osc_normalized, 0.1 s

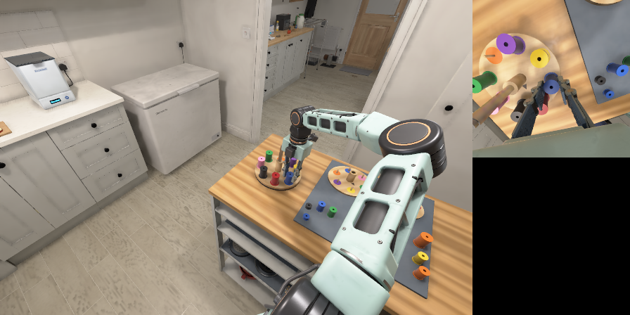R 552 -261 947, 0 -1 -100, -88 -47 1, 32. Base. Camera 2 115 1582, 74 -18 -65, -24 -97 0

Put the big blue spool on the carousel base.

[0.000, 0.000, 0.000, 0.000, 0.000, 0.000, 0.30, 0.000, 0.000, 0.000]
